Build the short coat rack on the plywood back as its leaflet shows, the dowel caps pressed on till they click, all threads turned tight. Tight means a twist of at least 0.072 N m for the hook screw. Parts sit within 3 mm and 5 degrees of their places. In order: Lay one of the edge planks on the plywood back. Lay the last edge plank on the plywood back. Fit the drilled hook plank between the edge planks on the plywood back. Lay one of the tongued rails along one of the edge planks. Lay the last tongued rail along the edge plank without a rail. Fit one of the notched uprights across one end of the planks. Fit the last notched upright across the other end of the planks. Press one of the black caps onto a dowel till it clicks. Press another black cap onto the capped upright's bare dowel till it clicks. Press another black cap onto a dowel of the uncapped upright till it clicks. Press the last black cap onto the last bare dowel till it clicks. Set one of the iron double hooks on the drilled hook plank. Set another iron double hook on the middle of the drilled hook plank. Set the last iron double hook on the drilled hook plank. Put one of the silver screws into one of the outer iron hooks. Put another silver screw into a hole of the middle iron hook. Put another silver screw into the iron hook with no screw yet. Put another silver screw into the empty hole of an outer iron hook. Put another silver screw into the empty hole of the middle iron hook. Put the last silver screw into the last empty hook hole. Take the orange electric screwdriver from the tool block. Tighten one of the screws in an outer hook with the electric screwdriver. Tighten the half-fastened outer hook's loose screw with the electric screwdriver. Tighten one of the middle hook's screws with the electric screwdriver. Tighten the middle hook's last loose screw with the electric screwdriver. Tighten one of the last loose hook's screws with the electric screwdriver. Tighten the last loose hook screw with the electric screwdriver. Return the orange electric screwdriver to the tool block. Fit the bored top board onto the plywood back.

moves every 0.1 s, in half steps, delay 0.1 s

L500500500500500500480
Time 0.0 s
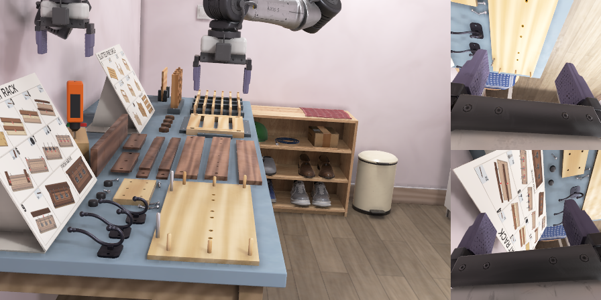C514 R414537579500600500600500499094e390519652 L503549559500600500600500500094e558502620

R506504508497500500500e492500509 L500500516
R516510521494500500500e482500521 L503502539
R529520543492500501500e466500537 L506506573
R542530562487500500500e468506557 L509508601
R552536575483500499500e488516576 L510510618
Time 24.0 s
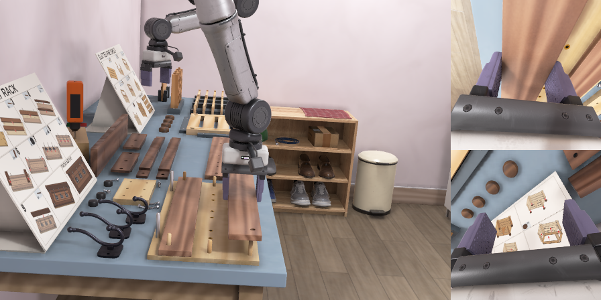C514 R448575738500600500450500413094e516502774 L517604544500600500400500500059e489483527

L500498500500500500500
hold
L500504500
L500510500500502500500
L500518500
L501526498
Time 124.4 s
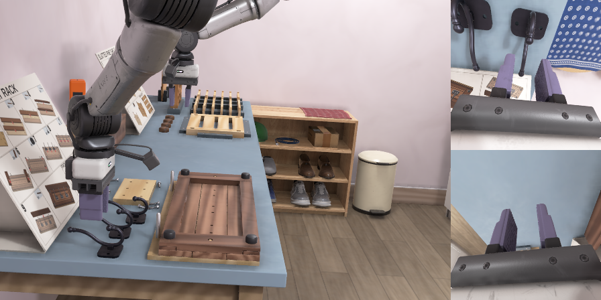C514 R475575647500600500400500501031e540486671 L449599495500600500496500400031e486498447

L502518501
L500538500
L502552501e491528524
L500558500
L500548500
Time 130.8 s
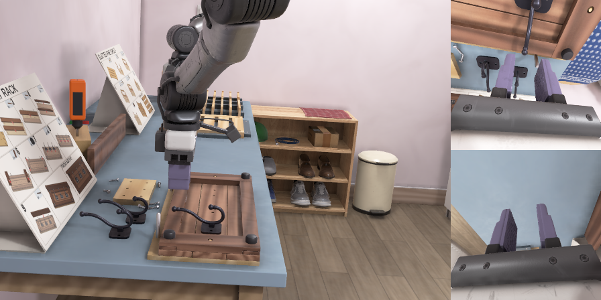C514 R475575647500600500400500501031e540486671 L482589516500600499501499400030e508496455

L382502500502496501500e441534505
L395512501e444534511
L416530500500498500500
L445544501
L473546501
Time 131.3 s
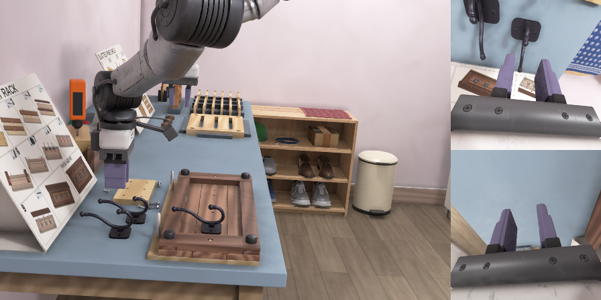C514 R475575647500600500400500501031e541486671 L454592516500600500503500400030e493506457

L496534499
L500516500
L500502500
hold
hold
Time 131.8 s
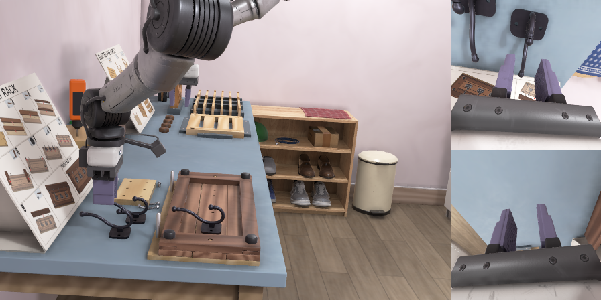C514 R475575647500600500400500501031e541486671 L450599516500600500504500400030e490509460

hold
L500518500
L500538500500498500500
L499552502
L500558500
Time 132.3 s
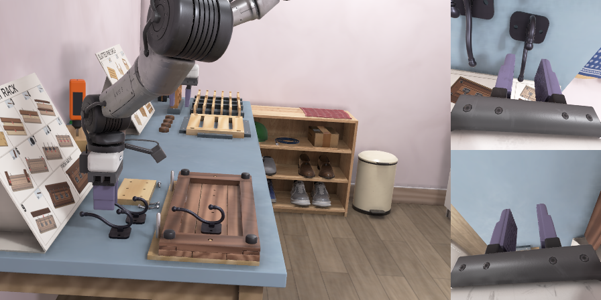C514 R475575647500600500400500501031e541486671 L450603516500600500504500400030e490511462

L500548500
L500532500
L500516500
hold
hold
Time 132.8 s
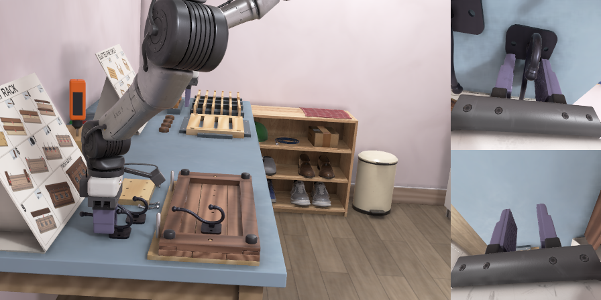C514 R475575647500600500400500501031e541486671 L450614516500600500505500400030e489515468

hold
L501500498500500500470
hold
L500500500
hold
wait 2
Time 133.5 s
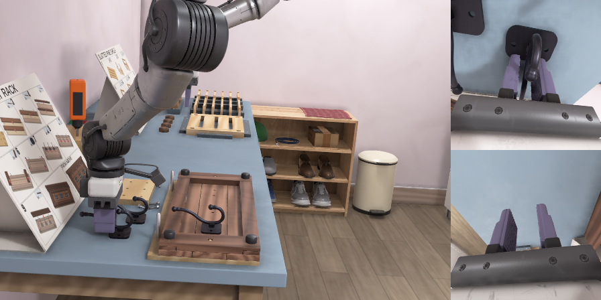C514 R475575647500600500400500501031e541486671 L450614516500600500504500400015e489515468

hold
hold
L500488500
L500466500
L510444506
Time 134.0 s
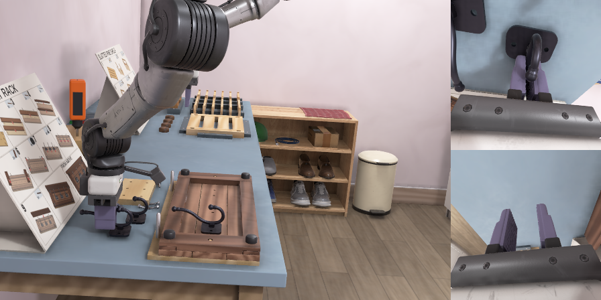C514 R475575647500600500400500501031e541486671 L450612517500600500504500400006e489515467

L530430520500502500500e522476474
L559442539
L583474557500502500500
L600496568500504500500
L603500571
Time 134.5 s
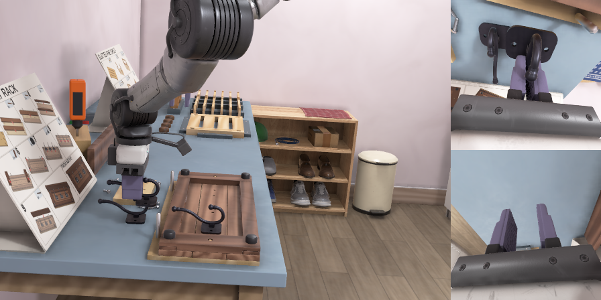C514 R475575647500600500400500501031e540486671 L465600526500600500503500400006e498510465

L599500565500502500500
L597500565501504498500e549500544
L578506553e535502540
L548520533e518506531
L523522516
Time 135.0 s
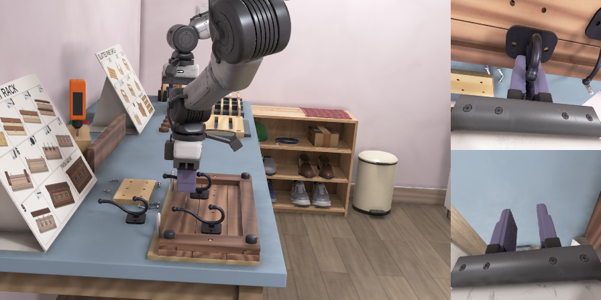C514 R475575647500600500400500501031e540486671 L489601543500600500500500400006e512511477

hold
L500502500
hold
hold
hold
L511506499
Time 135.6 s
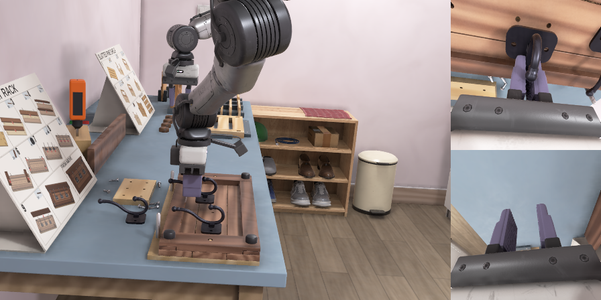C514 R475575647500600500400500501031e541486671 L491604544500600500500500400006e513512480

L521514500
L523516501497500500500
L516516500
L510516501
L504512498
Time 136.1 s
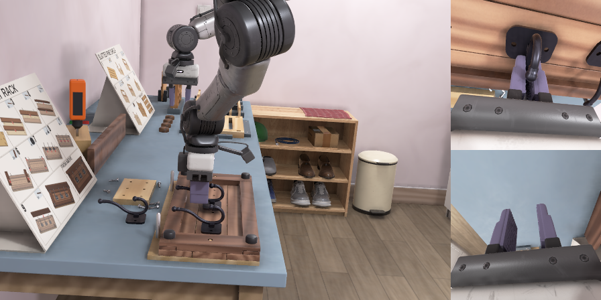C514 R475575647500600500400500501031e541486671 L495608544500600499500499400006e515512482

L500506500
hold
hold
hold
L500500500500500500524
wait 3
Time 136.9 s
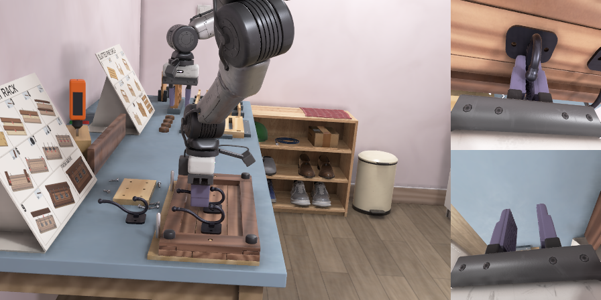C514 R475575647500600500400500501031e541486671 L495609544500600499500499400006e514512483

hold
hold
hold
hold
L500488500
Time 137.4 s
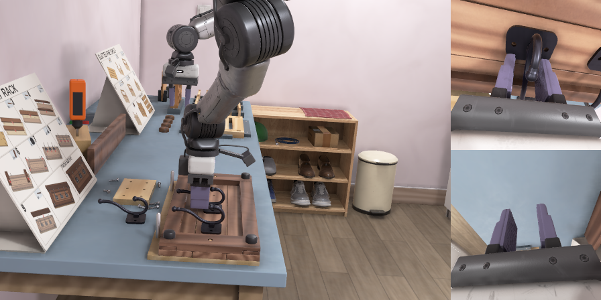C514 R475575647500600500400500501031e541486671 L495609544500600499500499400030e514512483

L500466500
L496436499
L487410497
L458416491e494484464
L413450482500498500500e462506471
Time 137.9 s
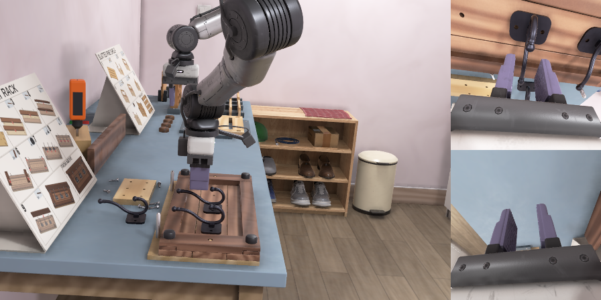C514 R475575647500600500400500501031e540486671 L494596544500600499500499400030e518508478

L379482479500496500500e442524482
L370496477500494500500e434530489
L380510478500494500500e434530494
L395524479502496501500
L425538487
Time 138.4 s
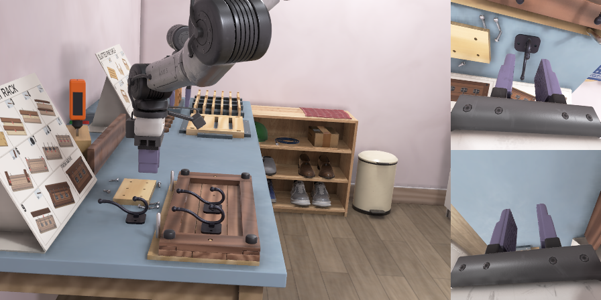C514 R475575647500600500400500501031e541486671 L465590538500600499504499400030e503513473

L464548493500498500500
L493540499
L501518498
hold
L500500500
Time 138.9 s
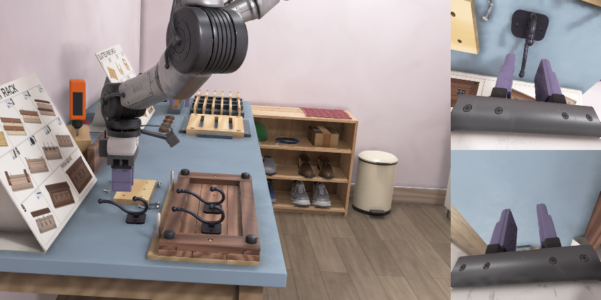C514 R475575647500600500400500501031e540486671 L455599536500600500505500400030e496517476

hold
L500510500
L498526499
L499544502
L500556500
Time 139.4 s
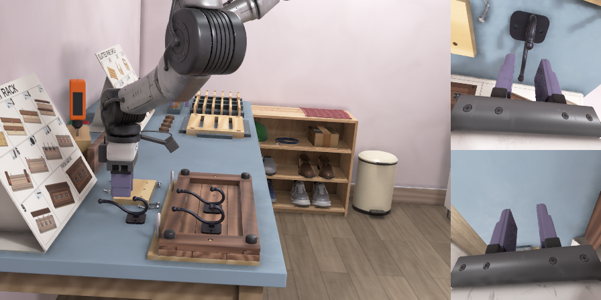C514 R475575647500600500400500501031e540486671 L455603536500600500505500400030e496518477

L501554498
L500540500
L500524500
hold
hold
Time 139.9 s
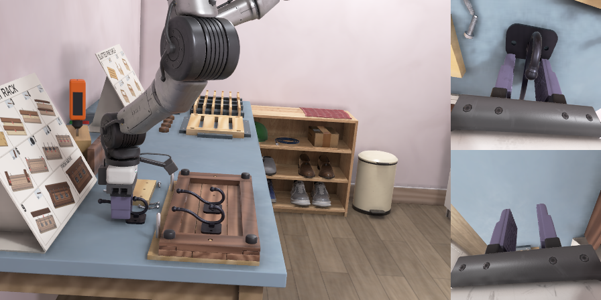C514 R475575647500600500400500501031e540486671 L455614536500600500505500400030e494521482

L500500500
hold
L500500500500500500470
hold
hold
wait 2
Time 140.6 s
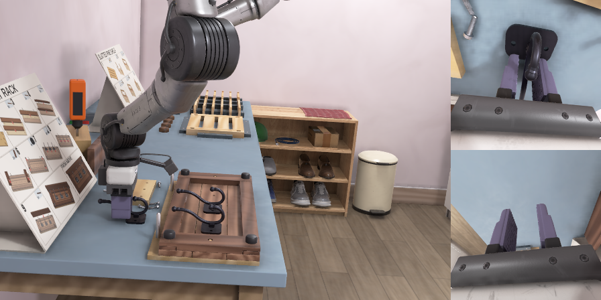C514 R475575647500600500400500501031e540486671 L455614536500600500505500400018e494521482

hold
hold
hold
L500488500
L500468500
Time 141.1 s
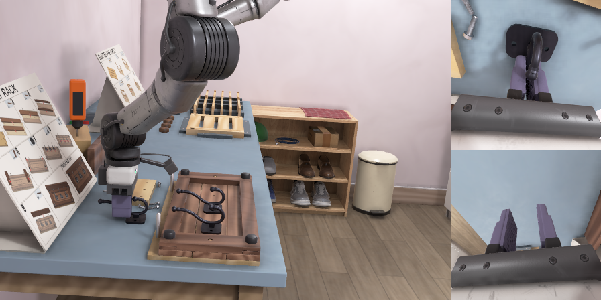C514 R475575647500600500400500501031e540486671 L455614536500600500505500400006e494521482

L503442503e509486474
L506416508e514480468
L525422526
L557456556500502500500
L578484578500504500500
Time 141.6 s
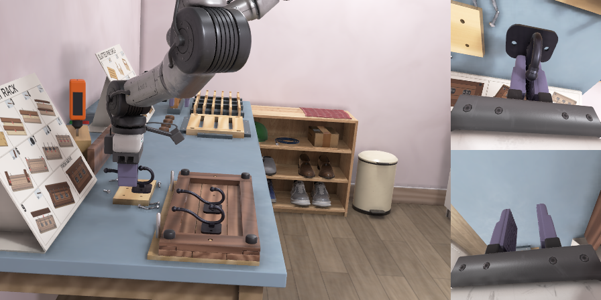C514 R475575647500600500400500501031e540486671 L459597540500600500505500400006e498517477

L584494584500504500500
L584498581500504500500
L585500582501504498500e538502558
L578506578501504498500
L567514567500504500500
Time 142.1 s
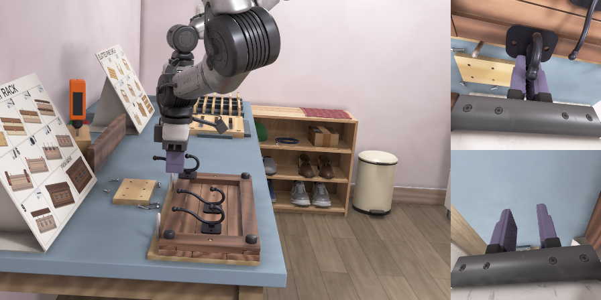C514 R475575647500600500400500501031e540486671 L482596563500600500501500400006e510518492

L549524547
L525534523
L506530508
L500514503
hold
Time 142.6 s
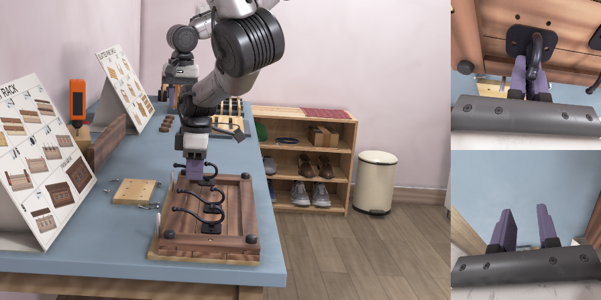C514 R475575647500600500400500501031e540486671 L491604571500600500500500400006e513519503

hold
L500500497
hold
L500500500
L506504502
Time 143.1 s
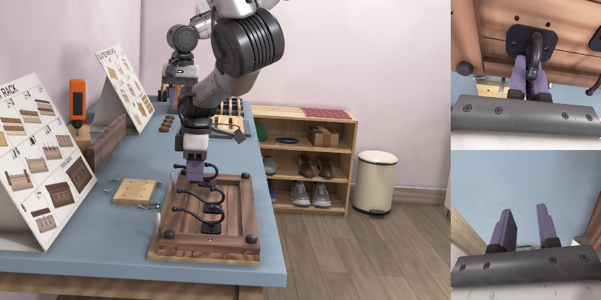C514 R475575647500600500400500501031e540486671 L491604571500600500500500400006e513519503

L514510502
L521516500
L521518500
L513516500
L506514500
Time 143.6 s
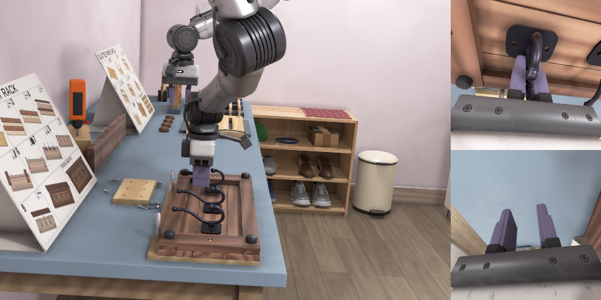C514 R475575647500600500400500501031e540486671 L495607571500600500500500400006e514518504

L500510500
hold
L500500500498500499500
hold
hold
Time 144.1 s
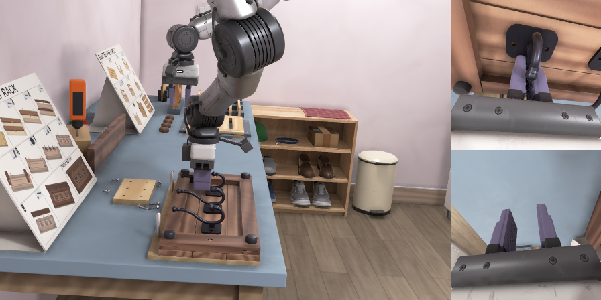C514 R475575647500600500400500501031e540486671 L495609571501600499500499400006e514519505

R500500500500500500486 L500500500499500502516
hold
L500502500500500500500
hold
hold
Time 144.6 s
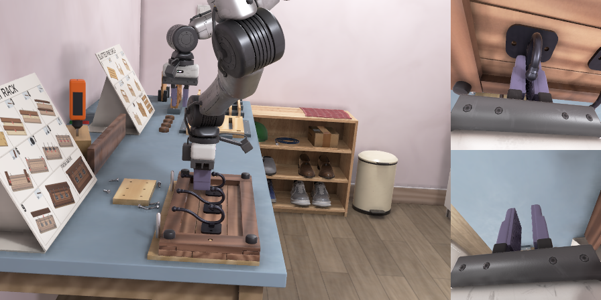C514 R475575647500600500400500501016e540486671 L495609571500600499500499400006e514519505

hold
hold
hold
L500500500
hold
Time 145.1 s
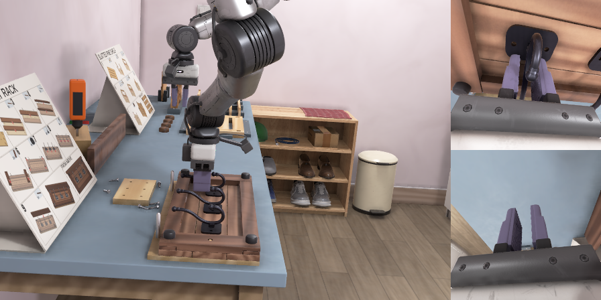C514 R475575647500600500400500501017e540486671 L495609571500600499500499400022e514519505

R496502492500498500500 L501488498
R490506481500494500500 L500470500e506494484
R480512465500488500500 L500444500e514490478
R468516447500482500500 L500418500e525482474
R461520431500480500500 L501398498e532476472
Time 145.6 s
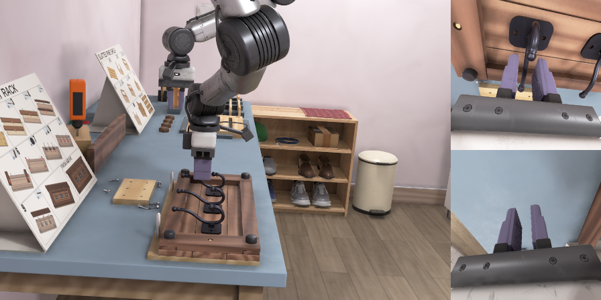C514 R472577641500600500400500494017e539490669 L495600572500600499500499400022e515518503

R457524424500476500500 L500388500
R456526421500474500500 L498384499500498500500
R456524421500476500500 L498382496500494500500
R455524420499476502500 L491406482499480502500e532472487
R453524422499474502500 L479448466499456502500e528474485
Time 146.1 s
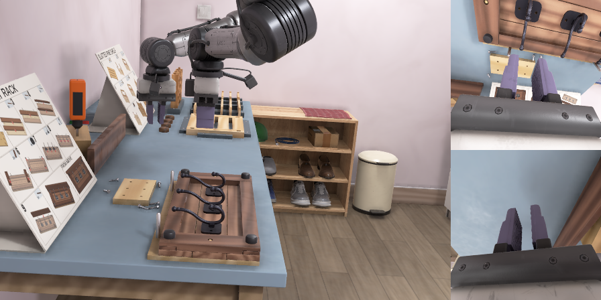C514 R460583620500600500404500471017e528506658 L495569571500600500504500400022e525510497

R452524420500474500500 L470480454500442500500e527472486
R453524419498474499500 L470496451500438500500e526472488
R456524419498476499500 L470500451499436502500e525472492
R455526423500476500500 L472500453499436502500e527474496
R456524421500474500500 L473500451500436500500e527474499
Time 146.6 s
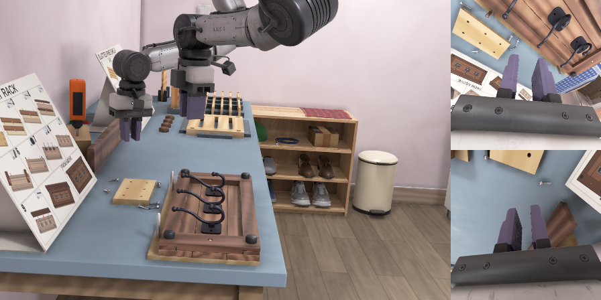C514 R447590598500600500414500449017e512519645 L487565558500600500556500417022e532502493

R455524423500474500500 L472500453500438500500e524476502
R460530432500478500500 L472500453500438500500e523476506
R470540446499484502500 L472500453499438502500e522478511
R480542465497490500500 L473500454499438502500e521482515
R490536484 L472500456502440501500
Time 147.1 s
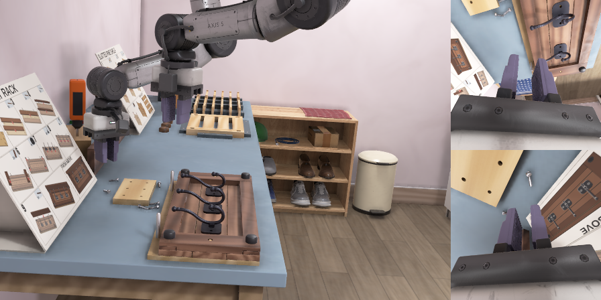C514 R437599580500600500426500433017e495527633 L480565545500600500593500464022e539496494

R498524496500498500500 L477500462500450500500
L483498473500464500500
R500502500 L492500485500480500500
L495500493499492502500
hold
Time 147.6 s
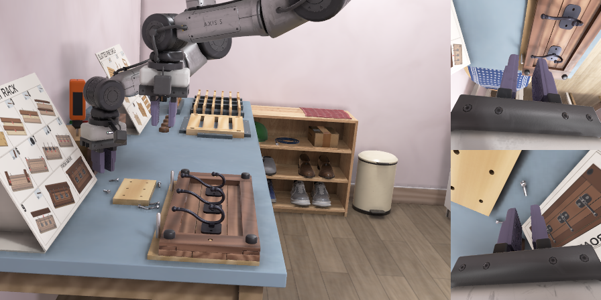C514 R436604579500600500427500432017e492528630 L475565537500600500600500499022e543493499

hold
R499522502
R499544502
R499548502
R500542500
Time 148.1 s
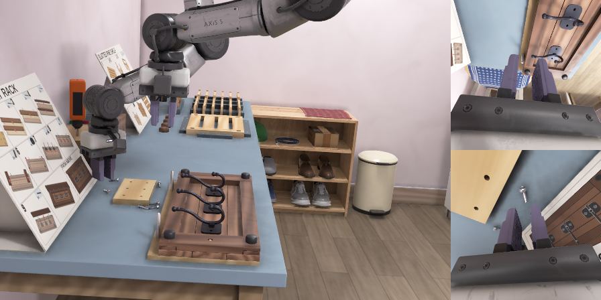C514 R436610579500600500427500432017e490528630 L475565537500600500600500499022e543493499

R502532501
R500520500
R500508500
R500502500
hold
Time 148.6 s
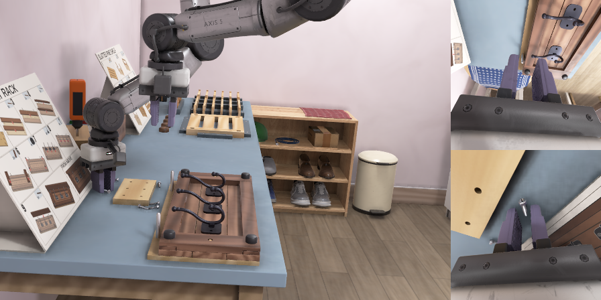C514 R436616579500600500427500432017e487529628 L475565537500600500600500499022e543493499

hold
R500500500500500500483 L500500500500500500497
hold
hold
hold
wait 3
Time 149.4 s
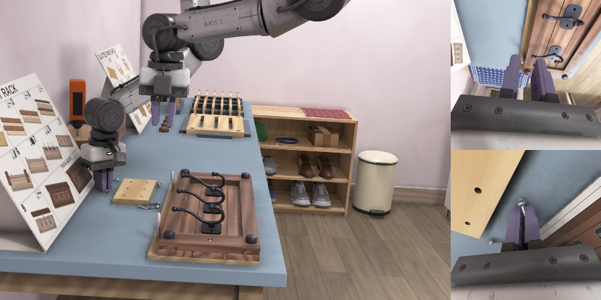C514 R436616579500600500427500432003e487529628 L475565537500600500600500499019e543493499

hold
R500488500e499500510
R500468500
R513446497495502496500 L502504504506500502500
R540426489486510491500 L502508510513500506500
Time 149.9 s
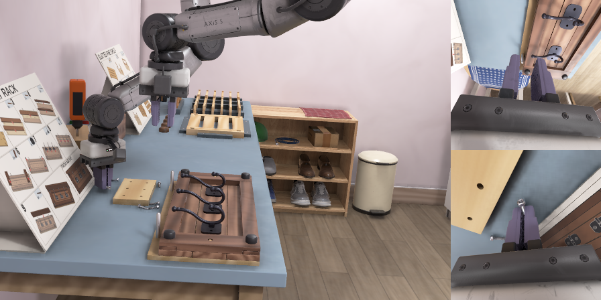C514 R436613579500600500427500432003e488529629 L475565537500600500600500499019e543493499

R569420483479518485500 L503512518527500512500
R593426476471524478500 L504516527541500519500e495482438
R603434471465526476500 L503518531549500523500e486482420
R603436471465526476500e587458521 L503520534553500524500
R586444478470524480500 L503518537558500525500
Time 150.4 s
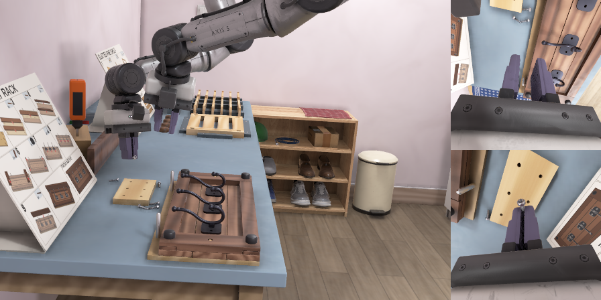C514 R455593574513596477416498445003e509522634 L475568543487595528599514501019e542490487

R562460482476518485500 L502516535558500528500
R537476490485510490500 L500518537555500525500
R515490497 L496524539547500521500
L492526538534500515500
L489526532518500507500
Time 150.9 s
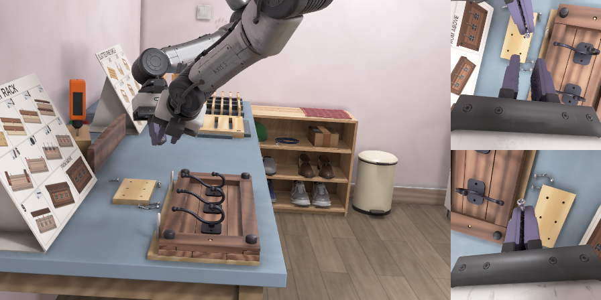C514 R470583570519589458409499458003e522515637 L476574554468564569594533513019e525494466

L491518524506500502500
L494508513
L500502503
hold
hold
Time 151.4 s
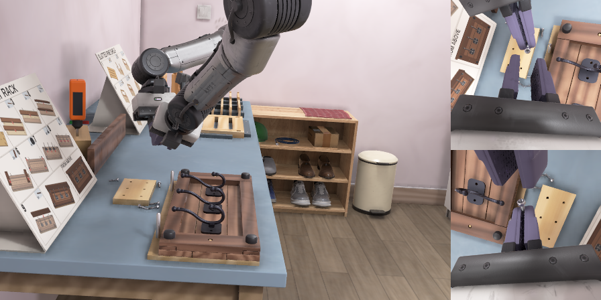C514 R470583570519588458409500458003e522515637 L474578559465558574592535516019e518501467

hold
L496506507502500501500
L494512516
R500500500 L490514521502500501500
L492512519
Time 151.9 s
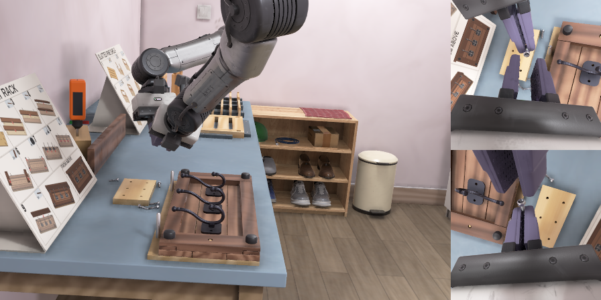C514 R470583570519589458409500457003e522515637 L473579561465557575592535516019e517502468

L493510515
L494508510
L498506506
hold
hold
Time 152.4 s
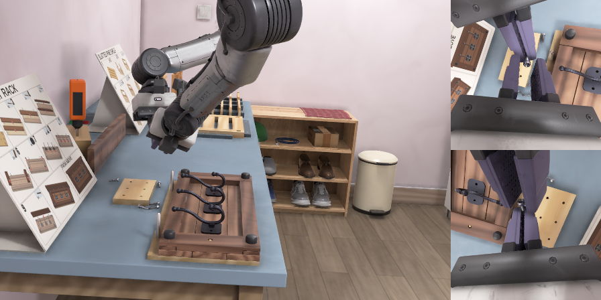C514 R470583570519589458409500458003e522515636 L471582564465557575592536516019e515505471

hold
L500500500500500500481
hold
hold
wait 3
L500500500
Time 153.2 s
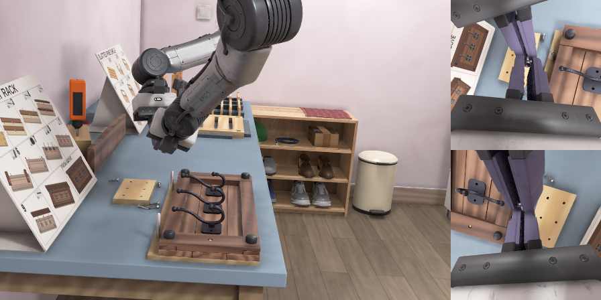C514 R470583570520589458410500457003e522515637 L471582564465556575592536516008e515505472

hold
hold
hold
R500500500500500500514
hold
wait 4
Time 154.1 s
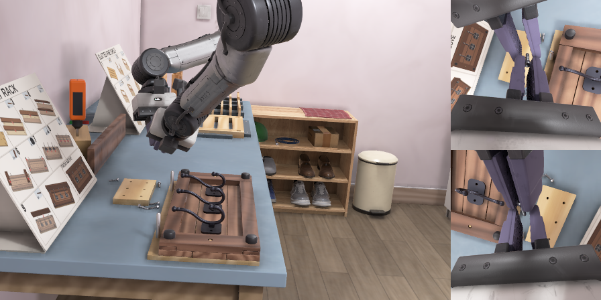C514 R470583570520589458410500457017e522515637 L471582564465557575592536516008e515505471

R498490506 L505498488498500499500
R494474513 L517492467493500496500
R492460535 L533498439478500489500
R490452562 L551516412460500482500
R478466573503486505500 L562528392448500478500e593432529
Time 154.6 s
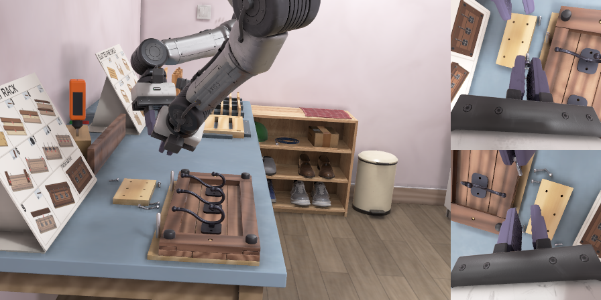C514 R468577576520588458410500457017e523514639 L476582554469567567594532512008e521500470

R463494560508464512500 L568530382441500474500e587434539
R448518540510450519500 L566528375439500473500
R447532529512444520500 L567528376439498473500
R448536522513442522500 L565530385444498474500
R446536520513442522500 L558534397450500476500e527490546
